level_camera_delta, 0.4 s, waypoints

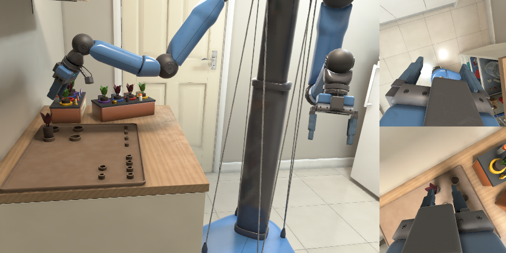R -488 316 1200, -53 85 7, 12 0 99, 44. L 420 318 873, -9 93 -36, -97 1 25, 94. Base. Camera 495, 2 33 94, 100 -5 0

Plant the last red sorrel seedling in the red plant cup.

R503555456500503499500 L500501501 B500500500
